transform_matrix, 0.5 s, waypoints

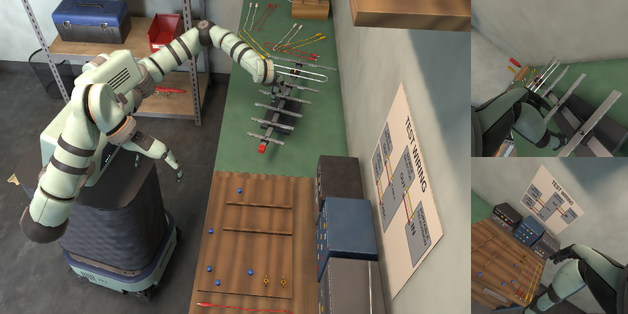R 483 -264 455, 0 0 -100, 100 0 0, 81, tips 13 -10 103, 18 89 104, 3 90 105. L 609 417 145, 5 2 -100, -17 -98 -2, 32, tips 13 -9 105, 13 -71 105, 5 -37 62. Base. Camera 814 -736 1134, -20 62 -76, 95 30 -1
right matrix: 0.002 1.000 -0.003 0.483 1.000 -0.002 0.001 -0.264 0.001 -0.003 -1.000 0.455; gripper: 0.081; thumb: 0.013 -0.010 0.103; index: 0.018 0.089 0.104; middle: 0.003 0.090 0.105
left matrix: 0.984 -0.172 0.047 0.609 -0.173 -0.985 0.017 0.417 0.043 -0.025 -0.999 0.145; gripper: 0.032; thumb: 0.013 -0.009 0.105; index: 0.013 -0.071 0.105; middle: 0.005 -0.037 0.062
base: 0.000 0.000 0.000

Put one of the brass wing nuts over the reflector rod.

right matrix: 0.002 1.000 -0.003 0.483 1.000 -0.002 0.003 -0.265 0.003 -0.003 -1.000 0.454
left matrix: 0.860 -0.509 0.037 0.629 -0.509 -0.861 -0.001 0.270 0.032 -0.018 -0.999 0.144; gripper: 0.012; thumb: 0.013 -0.022 0.104; index: 0.013 -0.055 0.105
